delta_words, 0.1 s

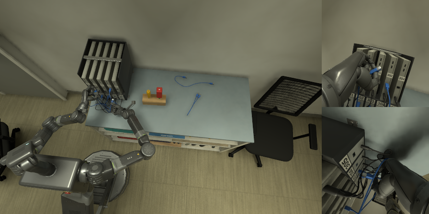R -395 1273 513, -85 -10 52, -10 99 3, 0, tips 17 38 106, 19 53 107, 7 45 63, -10 43 56, -22 42 51. L -435 1084 537, 66 38 64, 42 52 -74, 2, tips 17 -34 107, 19 -56 107, 6 -46 62, -10 -43 55, -22 -42 51. Base. Camera 1354, 1 93 36, 100 -1 0

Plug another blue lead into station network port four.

R right 1 down 17 away 15 tipaway 0t503510495i503490494m500500500r500500500l500500500 L right 0 tipaway 0 close 2t500495498i501506496m500500500r500501500l501501501 B500500500
